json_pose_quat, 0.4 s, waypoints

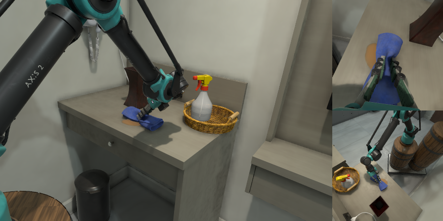R 567 596 33, -46 48 -74, 72 69 1, 15. Camera 519 -390 462, 14 92 -38, 99 -13 7
{"arm": {"position": [0.567, 0.596, 0.033], "rotation": [0.328, -0.365, -0.860, -0.142], "gripper": 0.015}}

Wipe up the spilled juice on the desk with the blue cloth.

{"arm": {"position": [0.564, 0.609, 0.032], "rotation": [0.328, -0.363, -0.861, -0.141], "gripper": 0.008}}
